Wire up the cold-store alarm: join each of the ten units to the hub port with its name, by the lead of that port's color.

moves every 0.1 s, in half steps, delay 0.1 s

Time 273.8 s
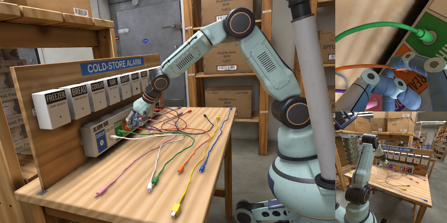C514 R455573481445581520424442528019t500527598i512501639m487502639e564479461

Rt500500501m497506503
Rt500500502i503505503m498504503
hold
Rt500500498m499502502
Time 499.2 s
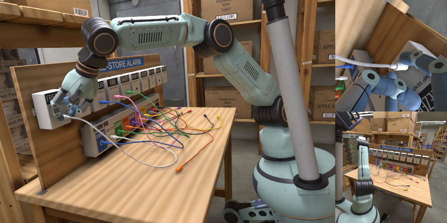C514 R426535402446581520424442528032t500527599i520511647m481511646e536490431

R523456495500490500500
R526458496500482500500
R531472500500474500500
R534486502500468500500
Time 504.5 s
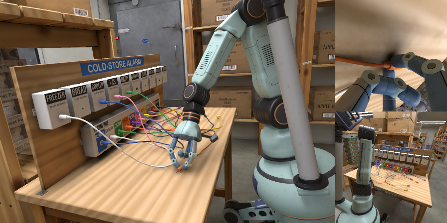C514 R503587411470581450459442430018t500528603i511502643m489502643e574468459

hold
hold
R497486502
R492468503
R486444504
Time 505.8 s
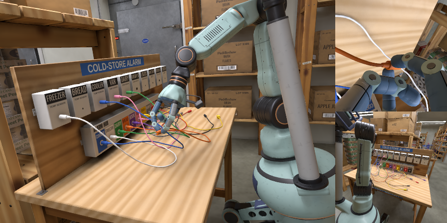C514 R489554416460581458443442441018t500528603i511502643m489501643e590466462

R451440509500532500500
R448442511500534500500
R444442512498534501500
R442446513500534500500
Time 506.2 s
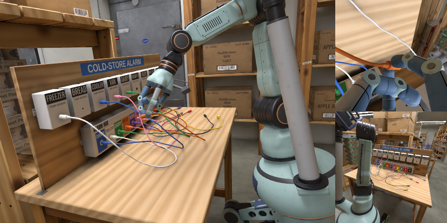C514 R478541418451582469431442457018t500528603i511502643m489501643e589466463

R442450513500536500500
R444456512501536502500
R442460513499538503500
R445468511498536501500
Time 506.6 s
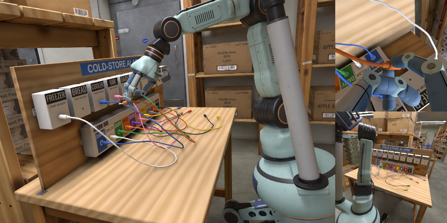C514 R465530422445582483422442476018t500528603i511502643m489501643e582467461

R445476511500536500500
R450484510501536502500
R453488508501536502500
R460496508501536502500
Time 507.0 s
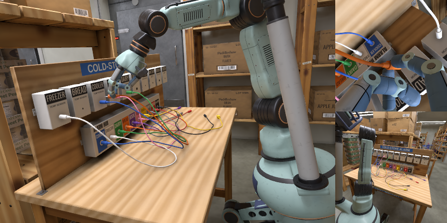C514 R453525425442582499418442498018t500528603i511502643m489501643e572469457

R462504507501536502500
R468510506500532500500
R477514505500528500500
R486514504501522502500
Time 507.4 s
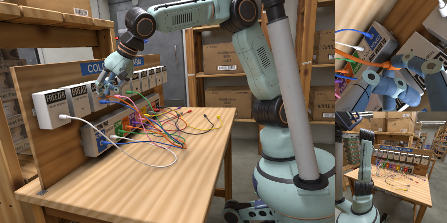C514 R446526427444582513420442519018t500528603i511502643m489501643e562472453

R492510503501514502500
R497506499
R500502500500502500500
hold
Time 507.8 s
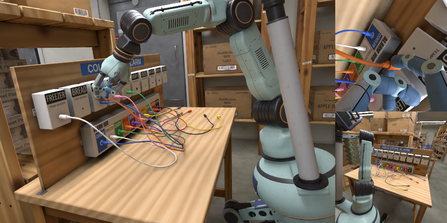C514 R444528427445581519423442525018t500528603i511502643m489501643e558473451

hold
R490510495
R482518490
R474524485
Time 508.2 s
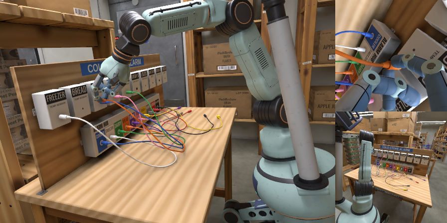C514 R443530426445581519423442526018t500528603i511502643m489501643e557474450

R472524485499500498500
R472520489
R475512494
R481506500
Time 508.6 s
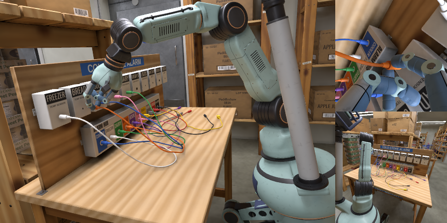C514 R437534424446582519422443526018t500528603i511502643m489501643e551477447

R486500504
R488500503
R488500503
R489500505
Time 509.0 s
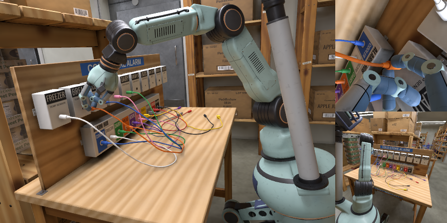C514 R434535424446582518422443526018t500528603i511502643m489501643e548479446

R492500505
R495500503
hold
hold
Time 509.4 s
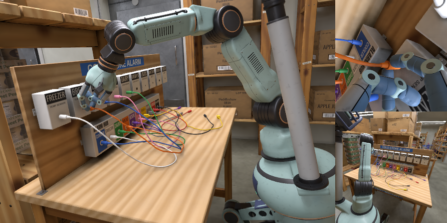C514 R433534425446582519422443526018t500528603i511501642m489500642e547479446

R496500500
R494498502
R496500500
R497502499
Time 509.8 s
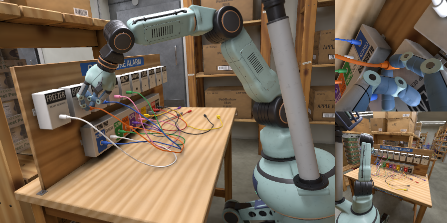C514 R432534425446582519422443526018t500528603i511500642m489499642e547480446

R496504500
R497504502
R498502504
R498500504
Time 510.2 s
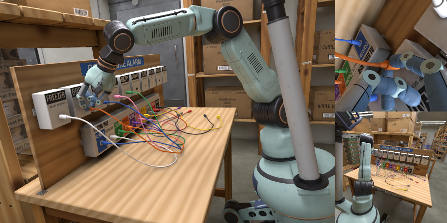C514 R432534425446582519422442526018t500528603i511499642m489499642e547480446

R495500503
R494500502
R493502500
hold
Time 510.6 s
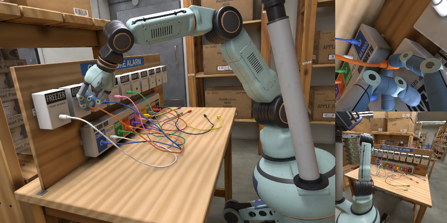C514 R432534425446582518422443526018t500528603i511499642m489498641e546480446

hold
R500500500
hold
hold
